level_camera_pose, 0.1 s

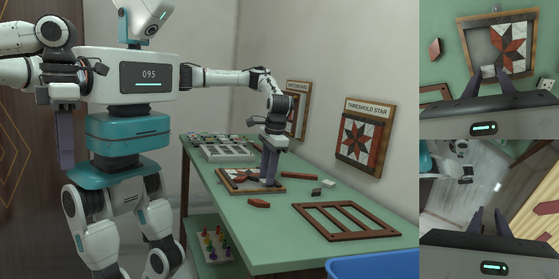R -296 212 580, 0 100 0, 57 0 -83, 33. L 217 356 922, -2 99 11, -23 -11 97, 45. Base. Camera 392, 1 25 97, 100 -6 0
R426553395500600500557500417033 L554589481498599511477489597045 B500500500

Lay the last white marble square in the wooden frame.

L555588480498599511477489597045
